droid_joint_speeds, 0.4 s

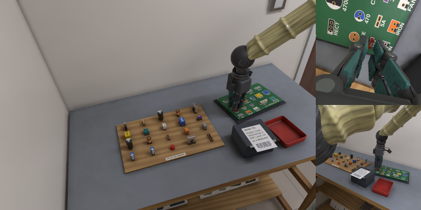R joints 134 47 19 115 -74 -48 143, 644 -370 61, 0 0 -100, -99 17 0, 13. Torso joints 680. Base. Camera 170 311 766, 65 -40 -65, -59 -80 -9

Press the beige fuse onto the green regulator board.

[-0.25, -0.31, 0.42, -0.20, 0.15, -0.11, -0.62, 0.86, 0.002, 0.000, 0.000, 0.000]
